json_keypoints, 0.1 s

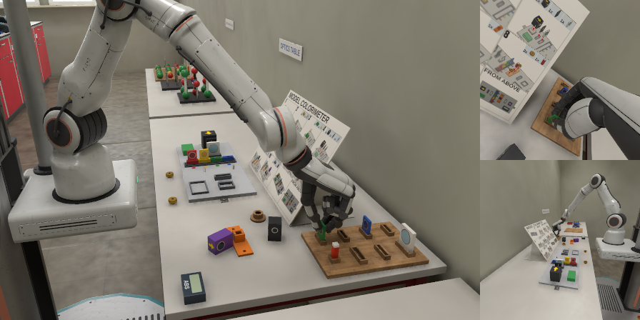R 626 -255 63, 0 -1 -100, 100 -3 0, 1, tips 22 55 176, 34 77 178, 9 78 178, -14 58 85, -30 58 76. Base. Camera 245 -1022 592, 21 89 -40, 97 -23 -1
{"arm": {"points": [626.4, -254.0, 183.1, 615.9, -254.4, 63.1, 636.6, -255.0, 63.1], "thumb": [21.5, 55.3, 175.9], "index": [33.8, 77.1, 178.2], "middle": [8.7, 77.5, 177.6], "ring": [-13.7, 57.6, 84.7], "little": [-30.1, 57.6, 76.4]}, "base": [0.0, 0.0, 0.000]}

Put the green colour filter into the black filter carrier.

{"arm": {"points": [626.4, -254.2, 193.0, 616.2, -254.5, 73.0, 636.2, -255.1, 73.0], "thumb": [23.4, 71.8, 170.0], "index": [31.8, 68.5, 175.1], "middle": [7.9, 70.1, 173.7], "ring": [-14.2, 58.4, 81.7], "little": [-29.9, 58.4, 73.9]}, "base": [0.0, -0.1, 0.000]}
